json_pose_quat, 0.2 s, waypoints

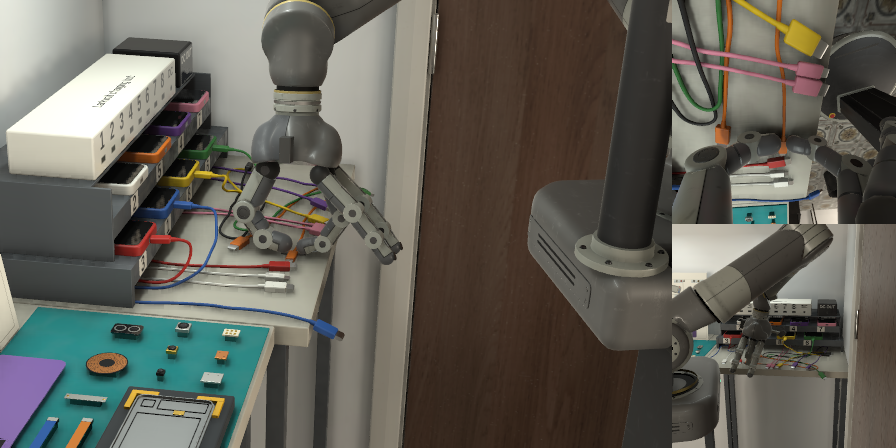R 269 434 855, -21 2 -98, -34 -94 6, 5, tips 0 -16 158, 30 122 159, 0 13 160, -30 122 160. Base. Camera -944 607 1415, 90 -17 -39, -17 -99 4
{"arm": {"position": [0.269, 0.434, 0.855], "rotation": [0.009, 0.978, -0.177, -0.107], "gripper": 0.005, "thumb": [0.000, -0.016, 0.158], "index": [0.030, 0.122, 0.159], "middle": [0.000, 0.013, 0.160], "ring": [-0.030, 0.122, 0.160]}, "base": [0.000, 0.000, 0.000]}

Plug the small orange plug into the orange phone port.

{"arm": {"gripper": 0.000, "thumb": [0.000, -0.013, 0.156], "index": [0.030, 0.117, 0.163], "middle": [0.000, 0.006, 0.158], "ring": [-0.030, 0.118, 0.162]}}
